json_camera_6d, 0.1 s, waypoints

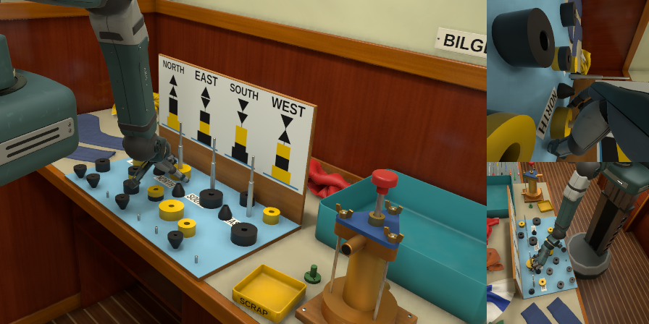R -168 23 1266, 54 51 67, -46 -48 75, 43, tips 15 7 124, 15 86 125, 6 44 70. Camera 1400, 6 -91 -41
{"arm": {"position": [-0.168, 0.023, 1.266], "rotation": [-0.703, 0.711, 0.027, -0.460, -0.483, 0.745], "gripper": 0.043, "thumb": [0.015, 0.007, 0.124], "index": [0.015, 0.086, 0.125], "middle": [0.006, 0.044, 0.070]}}

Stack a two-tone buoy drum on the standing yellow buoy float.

{"arm": {"position": [-0.169, 0.005, 1.257], "rotation": [-0.700, 0.713, 0.035, -0.460, -0.488, 0.742], "gripper": 0.037, "thumb": [0.015, 0.013, 0.124], "index": [0.015, 0.080, 0.125], "middle": [0.006, 0.044, 0.073]}}
